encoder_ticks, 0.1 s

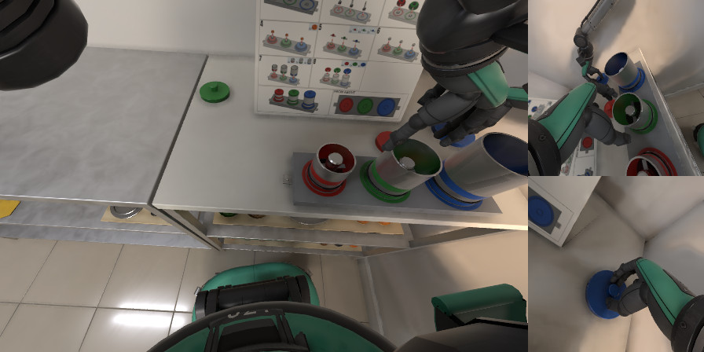R joints 89 106 -81 96 93 -47 1, 455 -596 26, 0 1 -100, 98 -17 0, 31, tips 15 24 124, 24 70 125, 6 69 125, -10 40 66, -21 39 60. L joints 120 -8 -86 88 97 -54 12, 334 -290 145, 2 -2 -100, -5 100 -3, 83, tips 15 0 124, 23 -97 126, 6 -98 125, -10 -40 67, -21 -39 60. Torso joints 152. Base. Camera 181 -13 353, 49 -10 -87, -14 -99 3
3059,3250,1124,3141,3111,1519,2056,31,15,24,124,24,70,125,6,69,125,-10,40,66,-21,39,60,3416,1952,1067,3050,3155,1432,2186,83,15,0,124,23,-97,126,6,-98,125,-10,-40,67,-21,-39,60,152,0,0,2048

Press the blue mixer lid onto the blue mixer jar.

3060,3250,1124,3141,3113,1519,2054,24,15,27,124,24,65,125,6,64,125,-10,40,66,-21,39,60,3389,2052,1075,3103,3164,1414,2136,62,15,-12,124,23,-86,126,6,-86,125,-10,-41,66,-21,-39,60,152,0,0,2048
